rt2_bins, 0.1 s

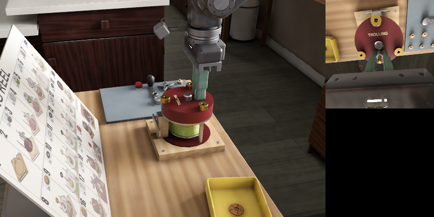R 545 112 125, 0 0 -100, 42 -91 0, 15. Camera 480 811 515, 17 -83 -53, -98 -21 1

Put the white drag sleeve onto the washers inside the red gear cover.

0 128 128 128 128 128 128 186
